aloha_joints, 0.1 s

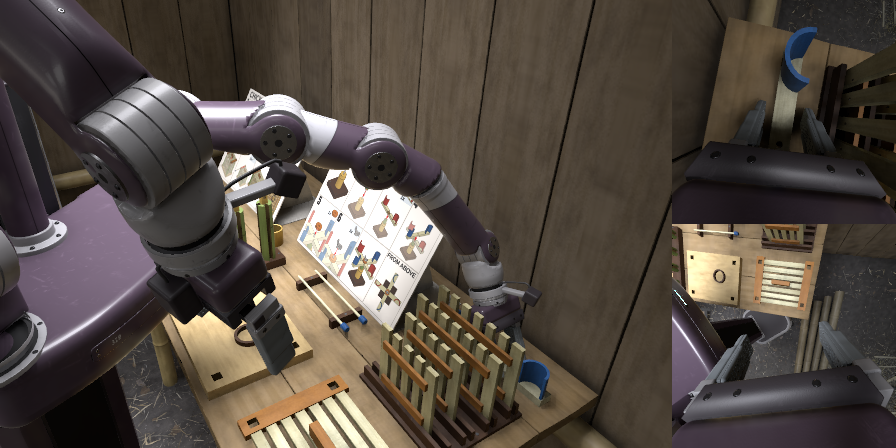R joints 0 3 -2 132 26 49 95, 334 -117 411, 2 32 -95, 93 -36 -10, 94. L joints 25 92 3 47 52 35 74, 609 329 22, 39 -32 -86, -62 -78 1, 50. Torso joints 841. Base. Camera 546 -443 747, -29 81 -51, 94 33 -1
[0.430, 1.610, 0.052, 0.820, 0.911, 0.612, 1.287, 0.53, 0.004, 0.054, -0.041, 2.304, 0.445, 0.854, 1.650, 1.00, 0.841, 0.000, 0.000, 0.000]

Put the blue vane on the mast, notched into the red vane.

[0.430, 1.617, 0.051, 0.813, 0.915, 0.609, 1.286, 0.53, 0.004, 0.055, -0.041, 2.303, 0.445, 0.855, 1.650, 1.00, 0.841, 0.000, 0.000, 0.000]
